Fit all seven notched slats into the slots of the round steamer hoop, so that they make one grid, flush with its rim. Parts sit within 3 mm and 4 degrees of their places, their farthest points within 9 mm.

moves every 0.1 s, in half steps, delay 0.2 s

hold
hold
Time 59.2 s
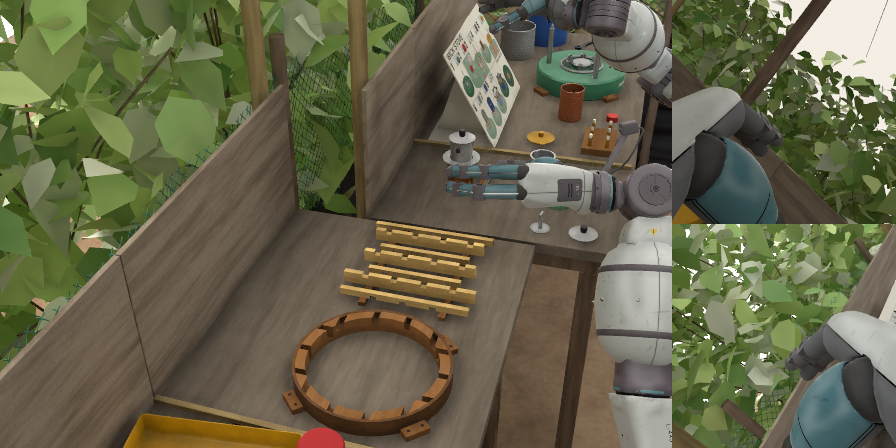C534 R579658694404526501500495600119t521486652i530630654m506630655e696717727 L550666536425519564566529569119t521513652i530370654m506370654e607751445

Ri501500500m501500500
Ri503500500m502500500
Rm503500500
Ri503501500
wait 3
R499502496i500497501
R489510482502498500500t500503501i500494501m500496500
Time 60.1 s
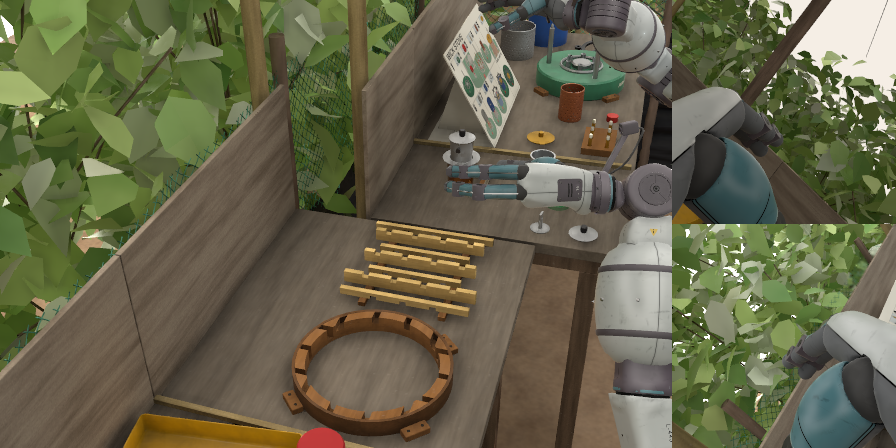C534 R579658694404526501500495600119t521486652i534630654m509630655e696717727 L550666536425519564566529569119t521513652i530370654m506370654e607751445

R479520466504496499500t500507501i500491501m500493500
R469534448506492499500t500510501i500490500m500490500
R461542433508490500500t500511501i500490500m500489500e449536486
R457546426508488500500t500510500i500490500m500489500e444536481
R456550422510486498500t500510500i500490500m500489500e446538480
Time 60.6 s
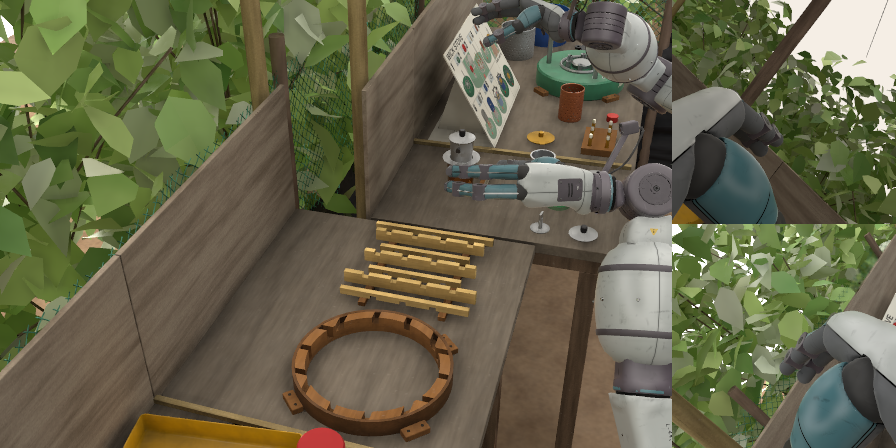C534 R573665684404527498495490599101t522497653i534617655m509620654e687723725 L550666536425519564566529569119t521513652i530370654m506370654e607751445

R456552420512484497500t500510500i500489500m500489500e452538481
R456554422512482499500t500511500i500489500m500489500e460538479
R457552424514478499500t500511500i500489500m500489500e471536480
R457554424516476498500t500510500i500489500m500489500e479534482
R457556424518476498500t500509500i500489500m500489500e484528485
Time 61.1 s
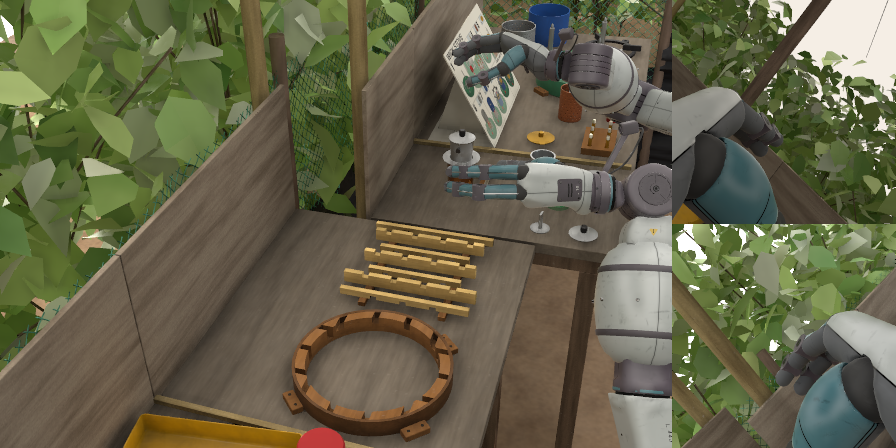C534 R560679662406530486480479596068t522513654i534600655m509602655e674733719 L550666536425519564566529569119t521513652i530370654m506370654e606751445

R457558426520474497500t500509500i500495500m500489500
R458558430520470497500t500509500i500495500m500495500
R462556435521470495500t500503500i500499500m500499500
R465552443522470497500t500507499i499492499m500495499e504506499
R466550446522468497500t500500499i500498500m500498500e507500502
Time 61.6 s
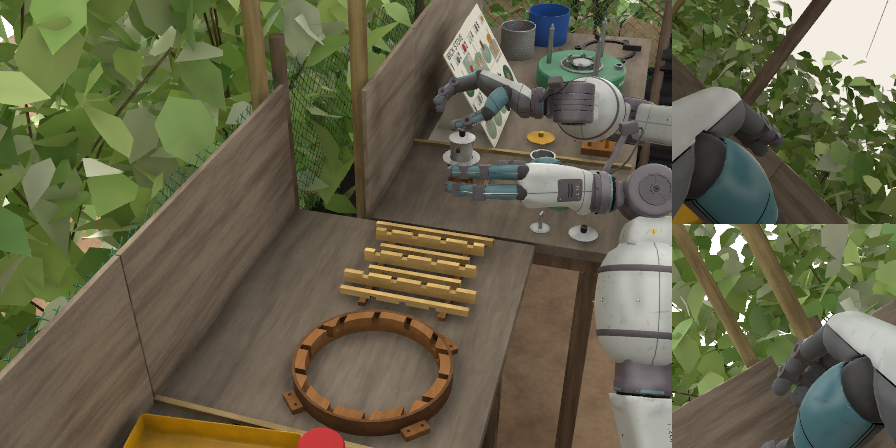C534 R549695641412538471457463582043t522525654i534589655m509590655e670740715 L550666536425519564566529569119t521513652i530370654m506370654e607751445

R467546450522468497500t500503500m500498500e507498504
R471544456522470497500t500509499i500497499m500497499e505494503
R474542461522470497500t500500501i500501500m501500500e505492505
R476540463522470497500t500499500m500501500e501486506
R475538467520470497500
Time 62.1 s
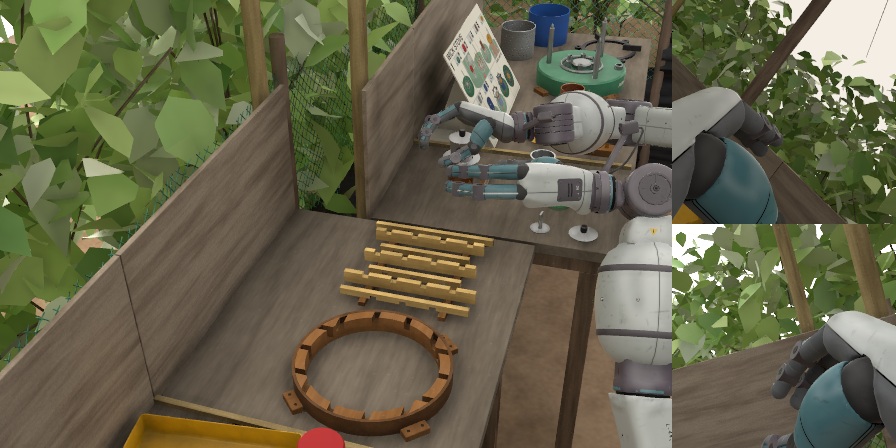C534 R541708627424548457435450558032t522532653i533584654m509586654e670740715 L550666536425519564566529569119t521513652i530370654m506370654e607751445

R476536469521470495500
R479534472521470495500
R481532474522470497500
R482532476522468497500
R482530476521468495500
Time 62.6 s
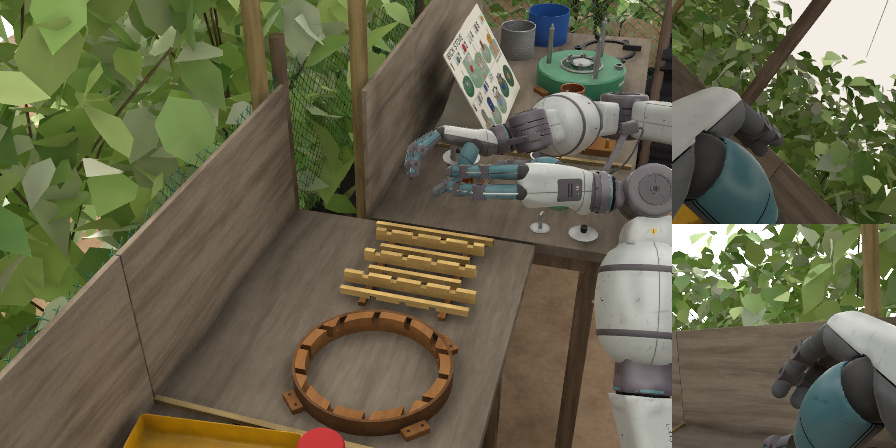C534 R535719617439561449422444526038t521529653i534587655m509588654e667735716 L550666536425519564566529569119t521513652i530370654m506370654e607751445

R483530480521470495500
R483530481522470497500
R485526481522470497500
R486526483521470495500
R486524485521470495500
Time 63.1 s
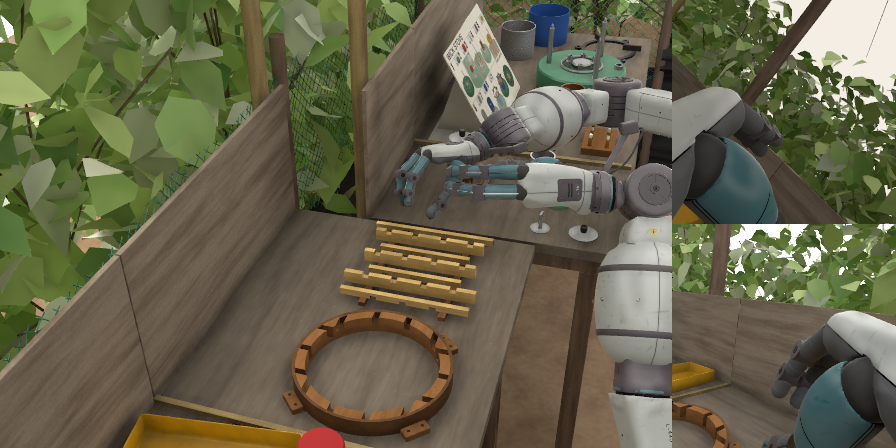C534 R532728610456574449417445491038t521529653i534587655m509588654e661724716 L550666536425519564566529569119t521513652i530370654m506370654e607751445

R486524485522472497500
R488524484522472497500
R488526486523470494500e461476483
R488524486523470494500e458484479
R490524486522470497500e457494475
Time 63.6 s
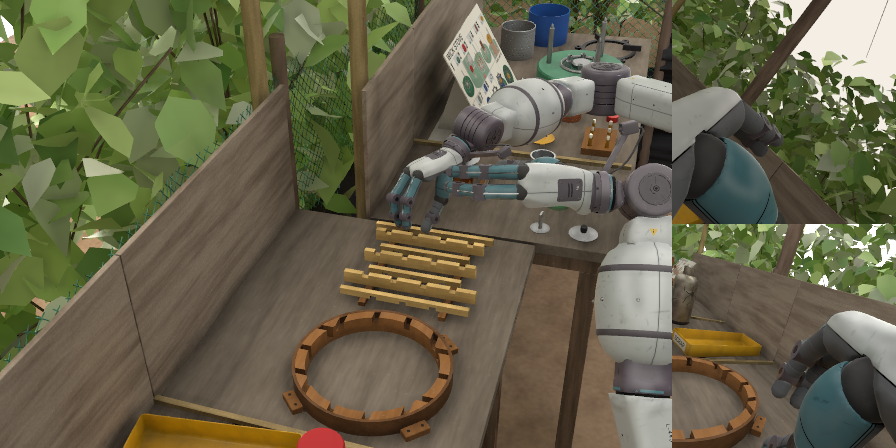C534 R529736606473586456422454458038t521529653i534587655m509588654e651715713 L550666536425519564566529569119t521513652i530370654m506370654e607751445

R492526485522470497500
R490524486522470497500
R491524488524470496500
R493522487524472496500
R493522489524472496500
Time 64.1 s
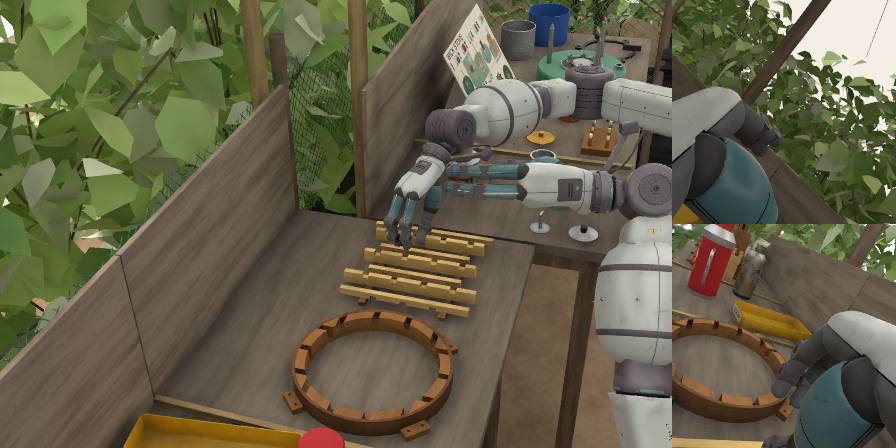C534 R527743603487594469437468429038t521529653i534587655m509588654e639715706 L550666536425519564566529569119t521513652i530370654m506370654e606751445

R495524489524470496500
R496524491522470497500
R496524491522472497500e458486465
R494530491519478495500e463486468
R496538491516484496500
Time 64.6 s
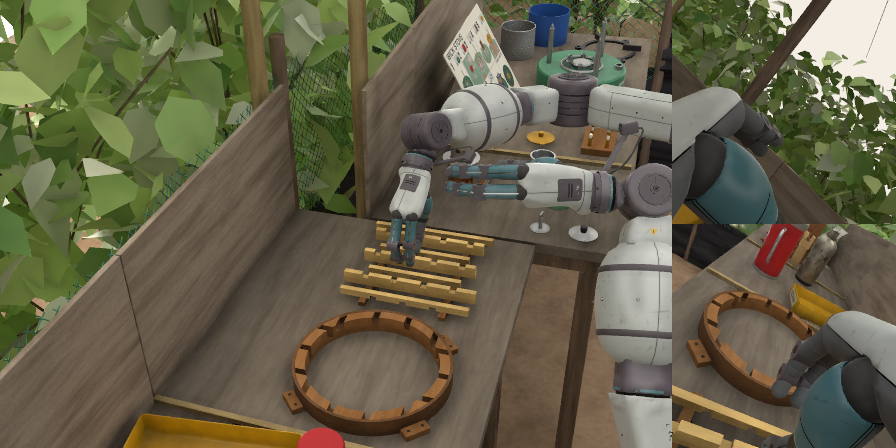C534 R526750601496599487459487410038t521529653i534587655m509588654e627714696 L550666536425519564566529569119t521513652i530370654m506370654e606751445

R497542495508490498500
R498536499
R500520500
R502506500
hold
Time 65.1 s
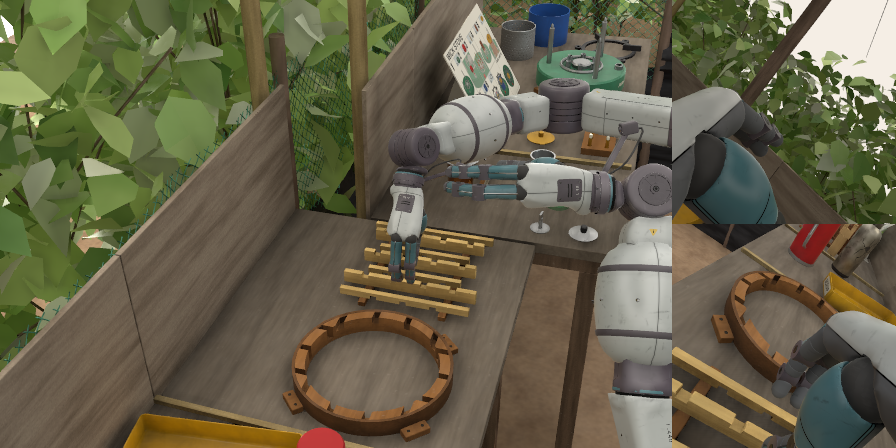C534 R525759600498600494466494406038t521529653i534587655m509588654e623716692 L550666536425519564566529569119t521513652i530370654m506370654e606751445

hold
R499506504t500501500i500498500m500499500
R498512507t500505500i500495500m500496500
R498518509500502500500i500495500
R499520506i500495500m500496500
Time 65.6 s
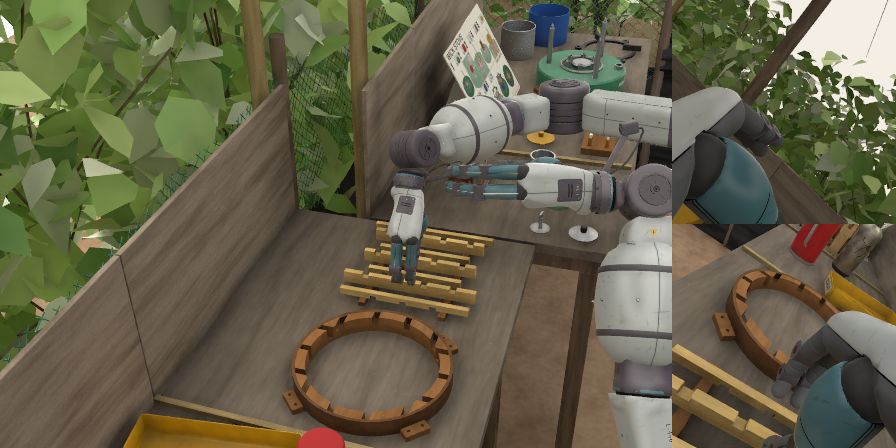C534 R525760601498600494466494406035t522530653i534585655m509586654e624716692 L550666536425519564566529569119t521513652i530370654m506370654e606751445

R501524504t500503500i500495500m500496500
R500524502t500503500i500495500m500496500
R500522502t500503500i500495500m500496500
R500518500t500504500i500495500m500496500e502500501
R500512500t500504500i500495500m500496500
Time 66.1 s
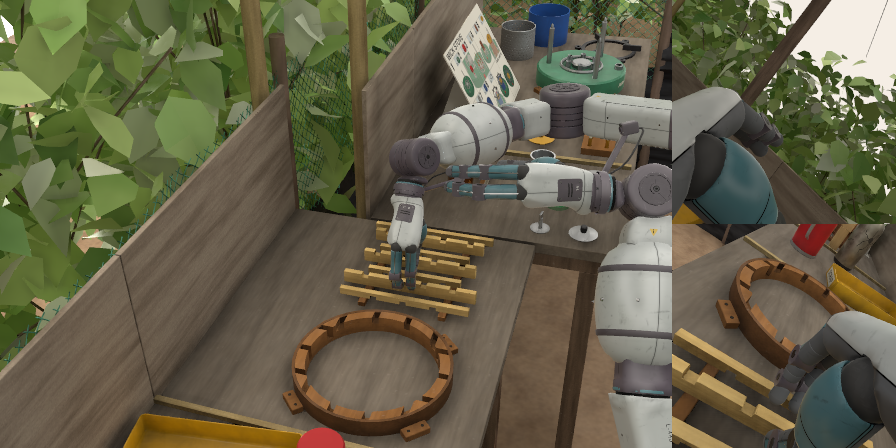C534 R525766602498600494465494406022t522535653i534577655m509580654e625719693 L550666536425519564566529569119t521513652i530370654m506370654e606751445

R500506500t500504500i500494500m500496500
Rt500504500i500494500m500496500
R500502500t499504500i500494500m500496500
Rt499501500i500499499m500496500
Rt500499500m500496500
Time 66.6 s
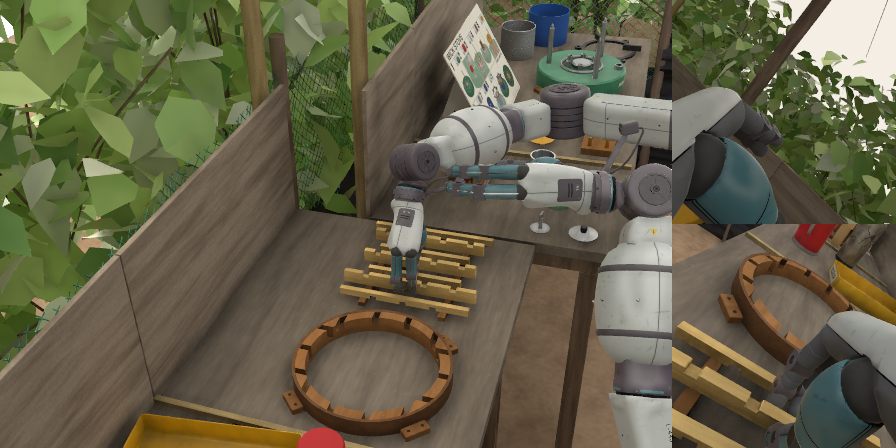C534 R525768602498600494465494406011t522540653i534570655m509574654e625719693 L550666536425519564566529569119t521513652i530370654m506370654e607751445

Rm500496500
R500498500m500495500
R500486500t500504499m500500499
R499470496t500509498i499498500m500499499
R492454477t501513497i499496499m500498498
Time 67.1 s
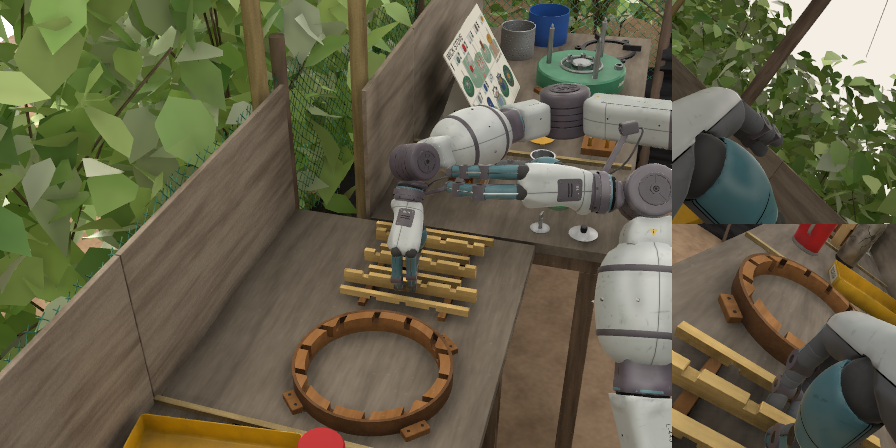C534 R525767602498600494465494406010t522539653i534570654m509569655e625719693 L550666536425519564566529569119t521513652i530370654m506370654e607751445

R485448454t501512497i499494498m500496498
R474458428t501511497i499493498m500494498e454476454
R466472410e447476441
R463486400
R463494398
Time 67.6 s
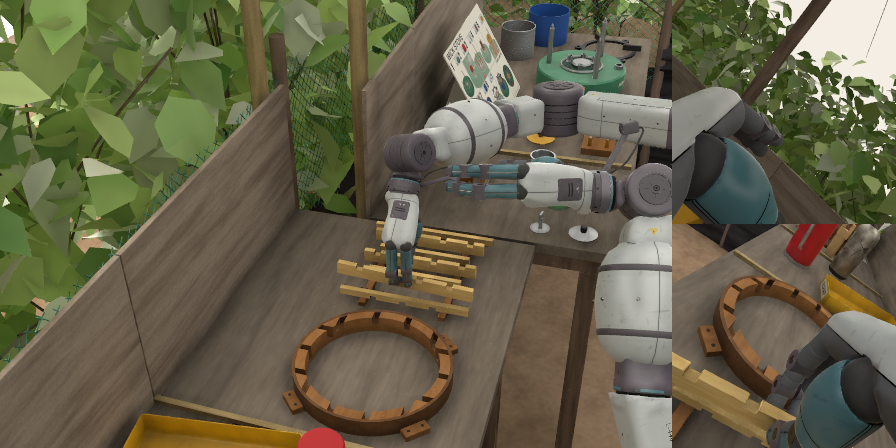C534 R520756587498600494465494406007t521542653i534570655m509570654e615714683 L550666536425519564566529569119t521513652i530370654m506370654e607751445

R463498398500500502500
R463500398e451492417
R463502398e455488416
R466502401
R468508411
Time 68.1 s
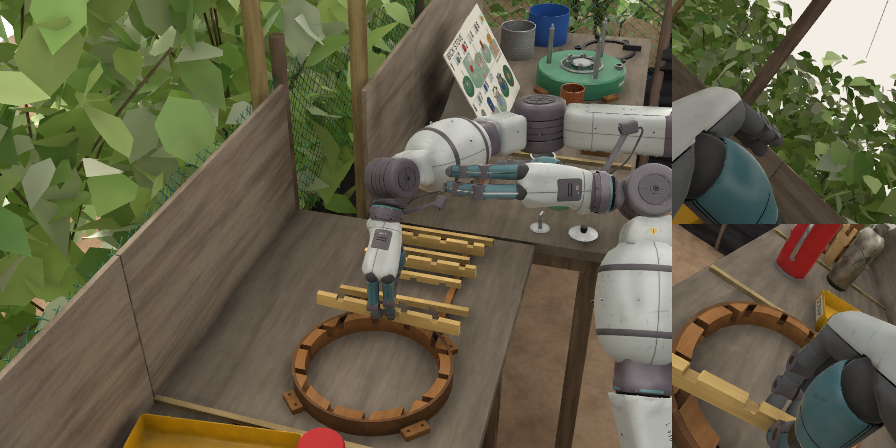C534 R510756560499600494465494406007t521542653i534569655m509570655e601712661 L550666536425519564566529569119t521513652i530370654m506370654e607751445

R471512425
R481516449
R489518474
R496512491
hold
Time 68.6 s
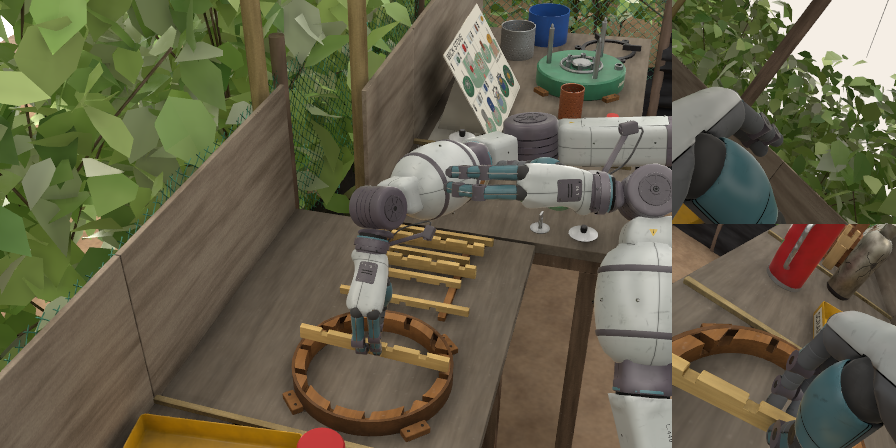C534 R503759542498600494465494406007t521542653i534569655m509570655e595714644 L550666536425519564566529569119t521513652i530370654m506370654e606751445

hold
hold
R498502500497500497500
R498504500497502495500
R498506500496502493500e499502494
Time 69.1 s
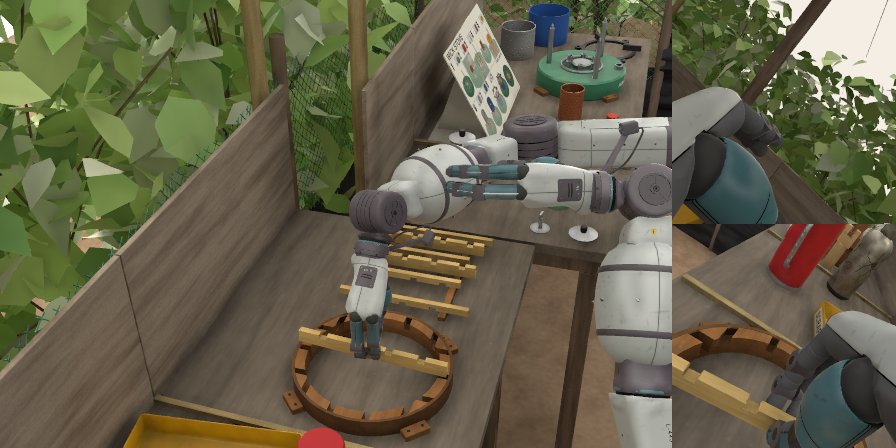C534 R503760542499600493465493406007t521542653i534569655m509570655e595715643 L550666536425519564566529569119t521513652i530370654m506370654e607751445

R498506499495500495500
hold
R500502500
hold
hold
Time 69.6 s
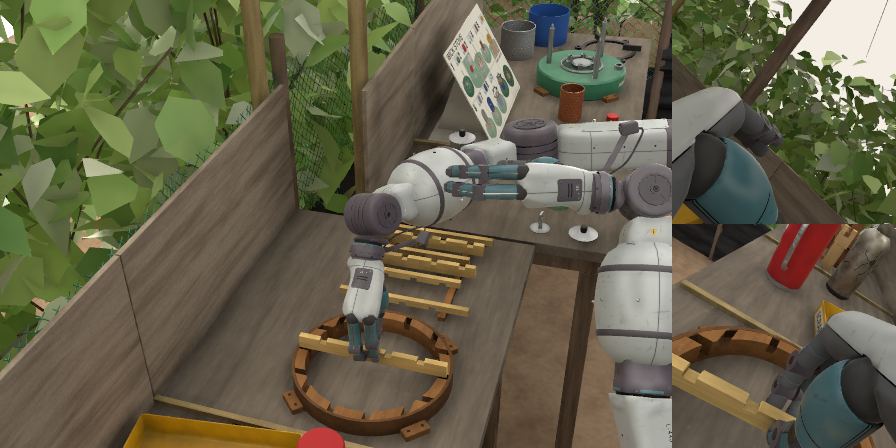C534 R503761542502600490464492407007t521542653i534569655m509570655e595716643 L550666536425519564566529569119t521513652i530370654m506370654e607751445

R500504502
R500508502500500498500
R500512500
R500512498
R500508500
hold
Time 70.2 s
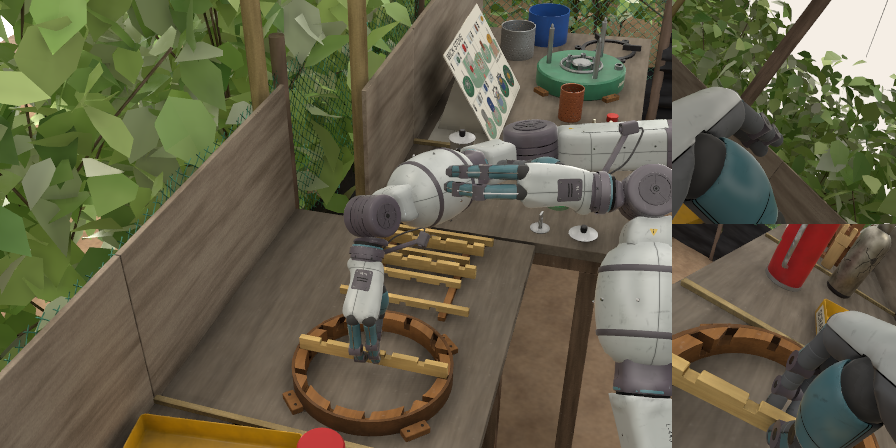C534 R503763542503599490464492407007t521542653i534569655m509570654e595717642 L550666536425519564566529569119t521513652i530370654m506370654e607751445

hold
hold
R500512500t503515495i498492496m499493496
R500520500t503517495i498491496m499492496
R500528500
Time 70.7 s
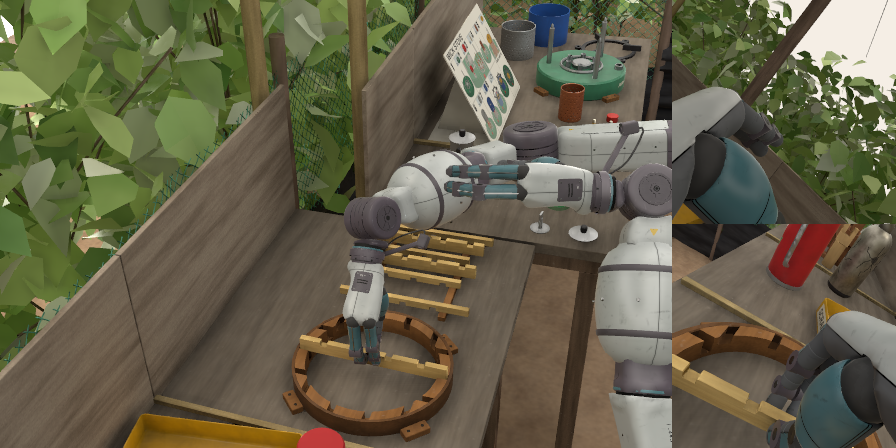C534 R503764542503599490464492407007t521542653i534569654m509569654e595717642 L550666536425519564566529569119t521513652i530370654m506370654e607751445

R500532500
R500532500
R500526500
R500520500e500500502
Re500498502
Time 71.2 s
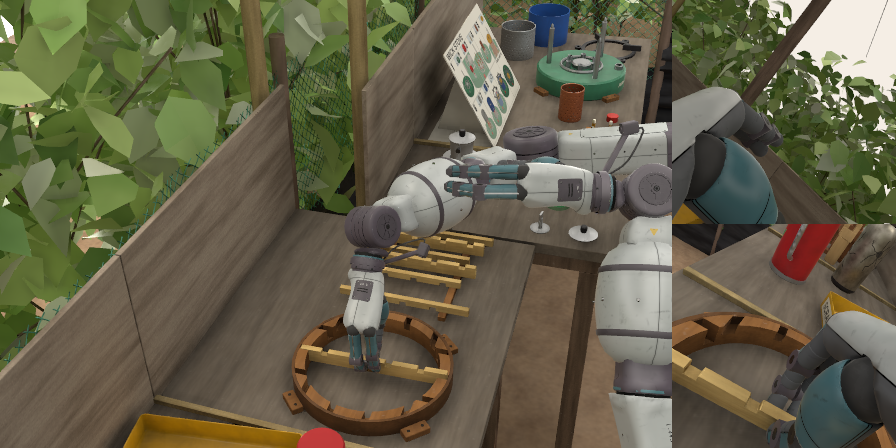C534 R503769542503599490464492407006t521542653i533569654m509569654e595721642 L550666536425519564566529569119t521513652i530370654m506370654e607751445

R500512500
hold
hold
hold
hold
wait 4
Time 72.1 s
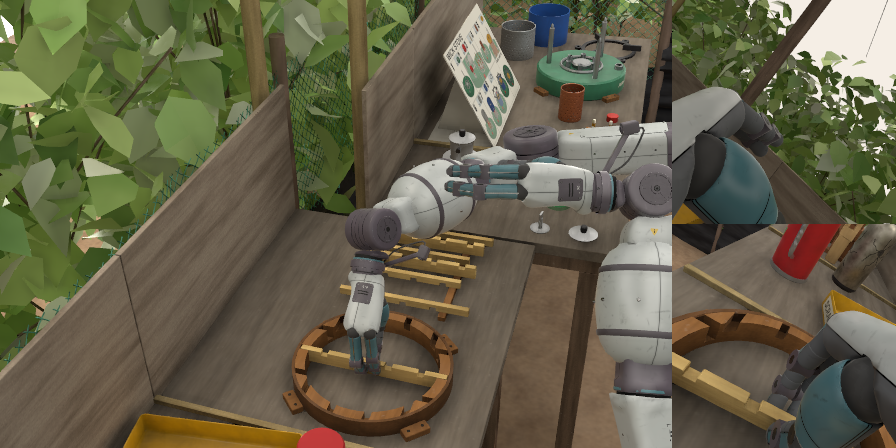C534 R503769542503599490464492407006t522542653i533569654m509569654e595720642 L550666536425519564566529569119t521513652i530370654m506370654e607751445

R500506502t502513497i499494498m499495498
R500502502t501504499i500498499m500498499
R500500500t500499500i500501500m501500500
R500494500m500501500
R500480500t500499500
R501464504i500501500m499501500
R510450522t500498500i500503500m500503500
R517444545502500501500t500494500i500508500m500509500
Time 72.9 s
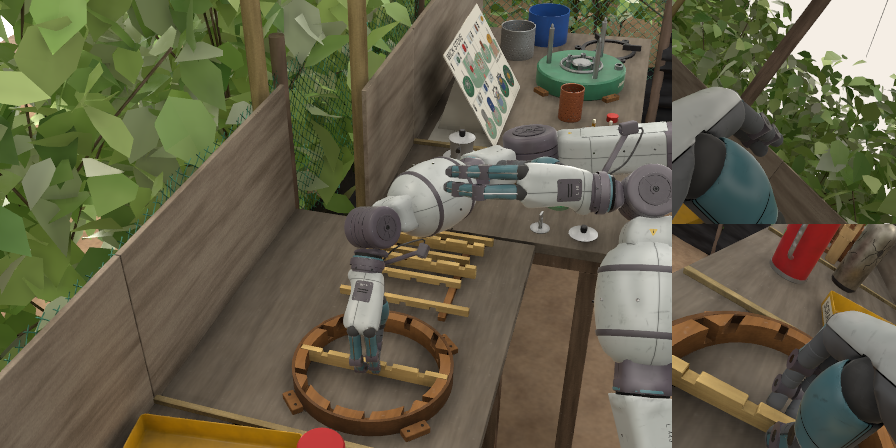C534 R503766542503599490464492407010t521540653i534570654m509571654e595718643 L550666536425519564566529569119t521513652i530370654m506370654e606751445

R526454572t500494500i500509500m500510500e521472571
R532470589t500496500i500508501e531480585
R537486600500500500500t500499500
R537494600
R537498600502500500500
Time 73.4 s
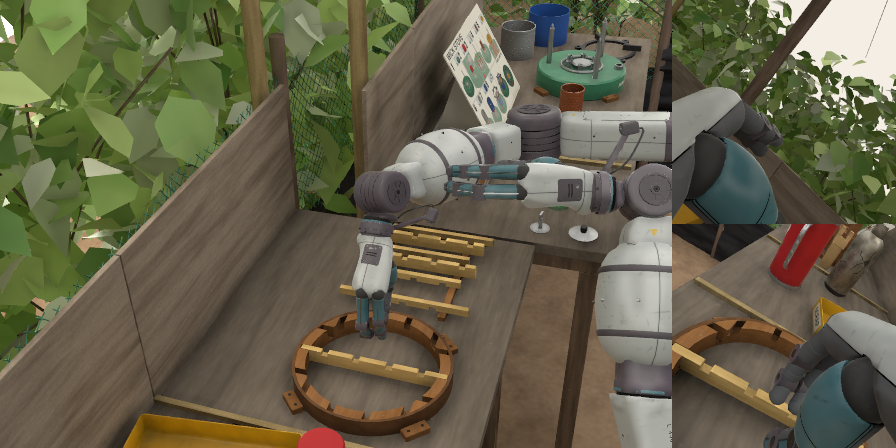C534 R509755559501600492464493407026t521534653i534581655m509581654e602713662 L550666536426519564567529569119t521513652i530370654m506370654e607751445

R537500600e550500580
R537502600502498500500e551496576
R537500602e555500573
R537502602502500500500e558502570
R537504600e559502566
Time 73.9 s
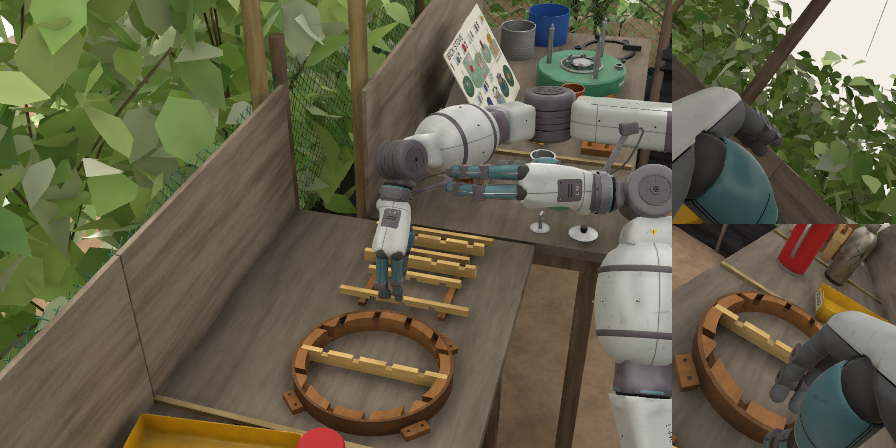C534 R519755586500600493465493407027t521534653i534581655m509582654e616714684 L550666536426519564567529569119t521513652i530370654m506370654e607751445

R536504598500500500500e560502561
R536510596502498501500e559506556
R531516587e555504548
R526522572e546504538
R516524548
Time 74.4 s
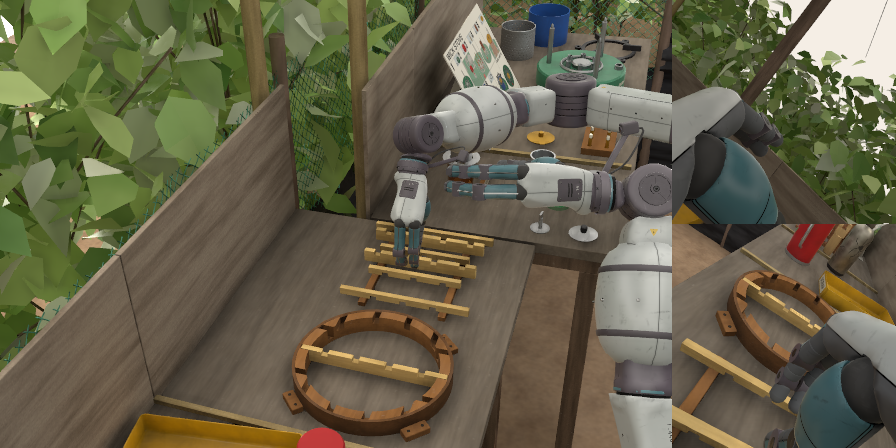C534 R530756613498600494465494406027t521534653i534581655m509582654e632715701 L550666536426519564567529569119t521513652i530370654m506370654e607751445

R510524524
R504516509
hold
hold
R498510499t500503500i500497500m500499500
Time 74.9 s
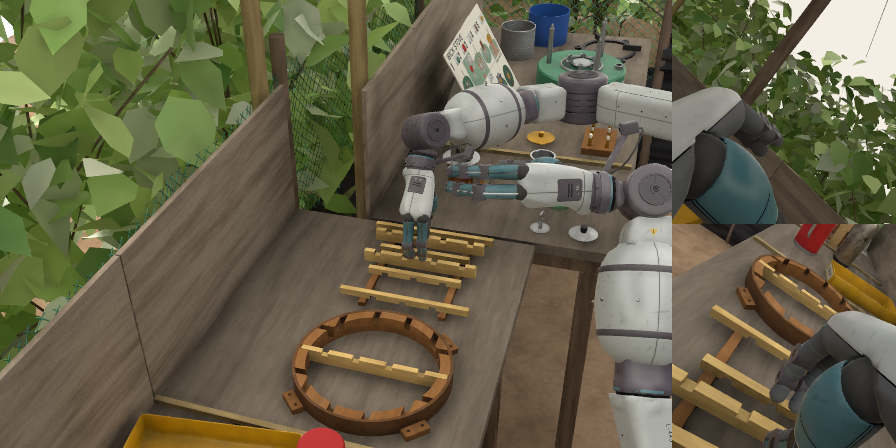C534 R533761622498600494465494406027t521534653i534581655m509582654e637716704 L550666536425519564566529569119t521513652i530370654m506370654e607751445

R498522499t500506500i500494500m500496500
R498530500t500506500i500494500
R500528500t500505500i500493500m500496501
R500520500500502502500t500505500i500493500m500496501
R500512500t500505500i500493500m500495500
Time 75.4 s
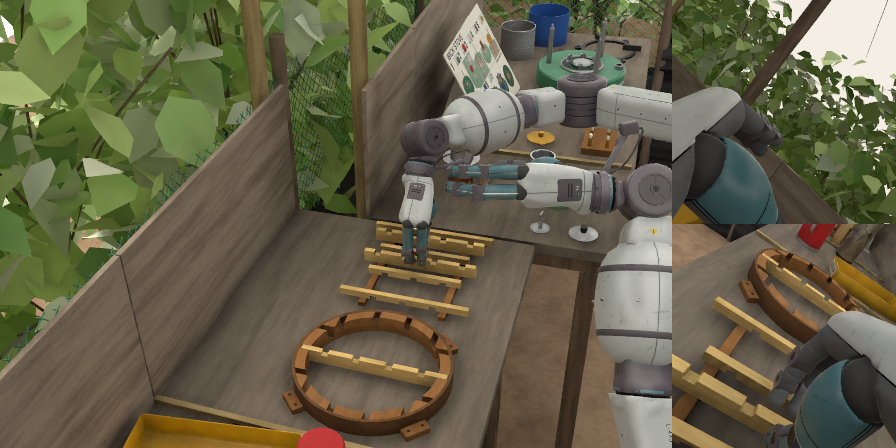C534 R533767622499600495465494406015t521540653i534575655m509578654e637719704 L550666536425519564566529569119t521513652i530370654m506370654e606751445

R500506500500500500500t500502500i500493500m500494500
Rt500499499i500498499m500494499
R500502500m500494499
Rt500505499i499495498m500499499
Rt501510498i499493499m500499499
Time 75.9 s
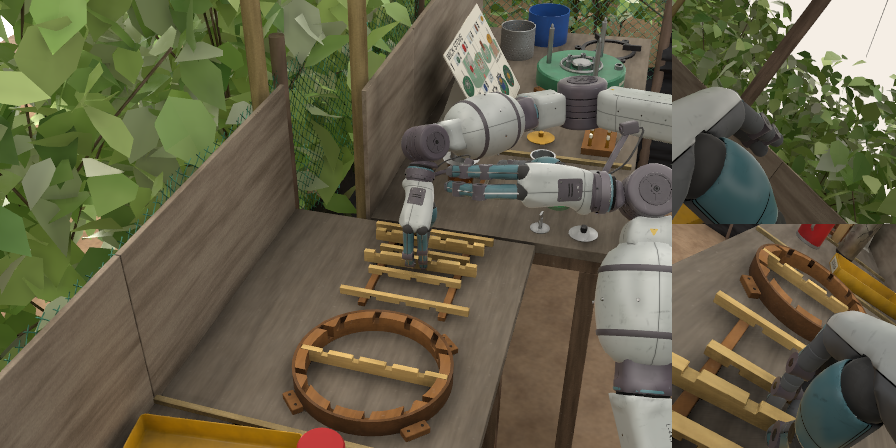C534 R533768622498600495465494407009t521540653i534570655m509570655e637720704 L550666536425519564566529569119t521513652i530370654m506370654e607751445

R500498502t501515497i499491498m500497498
R500488500t501515496i498491497m500495498
R499474496
R493458481t502514496m499494497e486478493
R487452464t503514496e473474484
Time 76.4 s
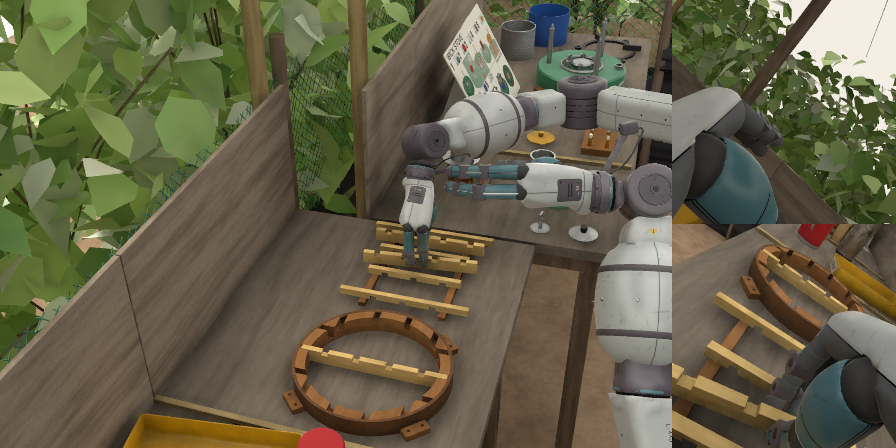C534 R533766622498600495465494407007t520542653i534568655m510571655e637719704 L550666536425519564566529569119t521513652i530370654m506370654e606751445

R477458438e457480469
R469472417e446490456
R465486408e442496446
R465492406e443498444
R467496405e445498441
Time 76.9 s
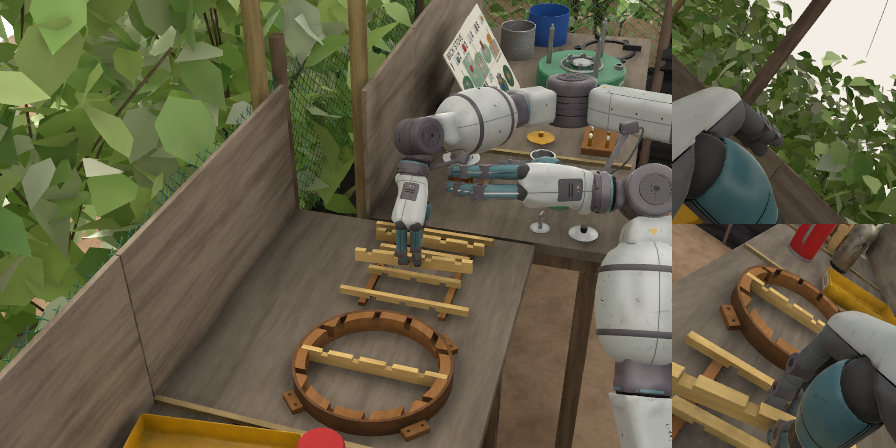C534 R526756604499600495465494407007t520542654i534568655m509571654e625714694 L550666536425519564566529569119t521513652i530370654m506370654e607751445

R467500405498500500500e446500437
R465498406e449496436
R465500406e450498432
R467500405e452498429
R467500405e453496425
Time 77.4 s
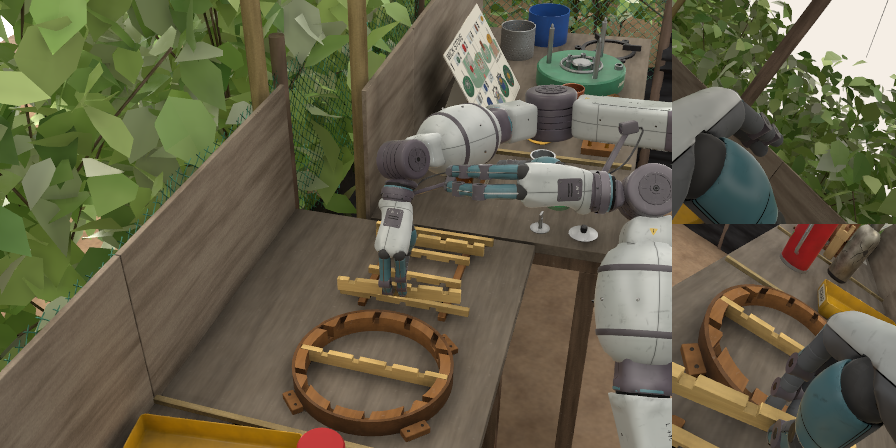C534 R516756578499600494465494407007t520542654i534568655m509571654e610714676 L550666536425519564566529569119t521513652i530370654m506370654e606751445

R467500405e456496422
R465500406e460496419
R465500406e461496415
R467500405e465496414
R467500405498500500500e470496411
